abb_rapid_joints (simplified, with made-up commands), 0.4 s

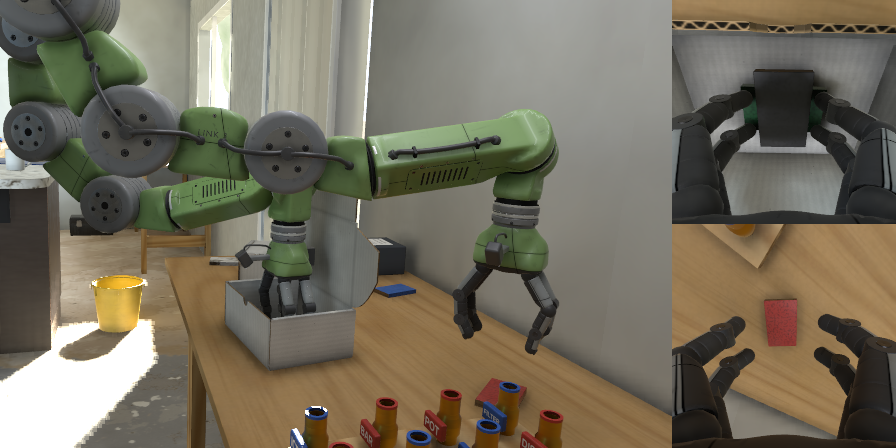R joints 19 29 44 27 135 126 -5, 610 -385 107, -1 0 -100, -51 86 0, 68, tips 18 -44 147, 18 40 147, -18 39 146, -18 -40 147. L joints -36 1 36 71 128 138 73, 433 -60 27, 0 0 -100, 1 100 0, 58, tips 18 36 146, 18 -38 146, -18 -37 146, -18 37 146. Torso joints 753. Base. Camera 43 -923 372, 48 86 -17, 88 -48 6
T_ROB_R: MoveAbsJ [19.4,29.2,44.1,27.5,135.4,125.9,-4.5], v10, fine, tool0;
T_ROB_R: g_MoveTo 68.2;
T_ROB_R: Set_thumb [18.3,-43.9,146.6];
T_ROB_R: Set_index [18.4,40.2,146.5];
T_ROB_R: Set_middle [-18.4,39.5,146.4];
T_ROB_R: Set_ring [-18.4,-39.7,146.5];
T_ROB_L: MoveAbsJ [-36.1,0.7,36.2,71.3,127.6,137.9,73.2], v10, fine, tool0;
T_ROB_L: g_MoveTo 57.9;
T_ROB_L: Set_thumb [18.4,36.2,146.4];
T_ROB_L: Set_index [18.4,-37.7,146.0];
T_ROB_L: Set_middle [-18.4,-37.0,146.1];
T_ROB_L: Set_ring [-18.4,36.7,145.8];
Set_torso [753.1];
Set_base [0.0,0.0,0.0];

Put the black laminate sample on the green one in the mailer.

T_ROB_R: MoveAbsJ [19.4,29.1,44.2,27.5,135.4,126.0,-4.6], v10, fine, tool0;
T_ROB_R: g_MoveTo 66.2;
T_ROB_R: Set_thumb [18.3,-41.3,146.6];
T_ROB_R: Set_index [18.4,40.2,146.4];
T_ROB_R: Set_middle [-18.4,41.0,147.0];
T_ROB_R: Set_ring [-18.4,-41.2,147.1];
T_ROB_L: MoveAbsJ [-36.1,-1.0,42.1,70.5,122.3,145.0,67.9], v60, fine, tool0;
T_ROB_L: g_MoveTo 69.0;
T_ROB_L: Set_thumb [18.4,41.1,146.4];
T_ROB_L: Set_index [18.4,-42.9,147.1];
T_ROB_L: Set_middle [-18.4,-43.1,147.1];
T_ROB_L: Set_ring [-18.4,43.4,146.9];
Set_base [0.1,0.0,0.0];
